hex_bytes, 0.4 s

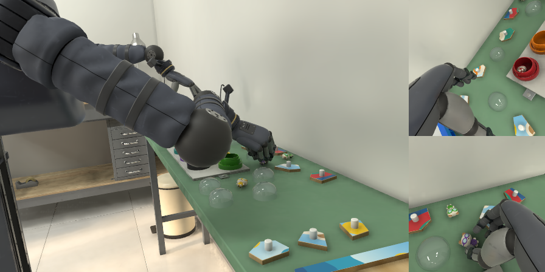R 139 273 891, 22 87 45, 90 0 -44, 13, tips 15 27 124, 15 67 126, 7 43 74, -10 41 66, -21 39 60. L -84 164 1250, 0 100 0, -99 0 13, 96, tips 15 12 123, 21 -106 124, 4 -106 125, -13 -107 122, -28 -104 102. Base. Camera 301, -2 22 97, 100 8 0

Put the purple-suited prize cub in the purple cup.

7B2801889800800800DF1800800800800800800800800800800800800800800800800800800800800800000800800800800800800800800800800800800800800800800800800
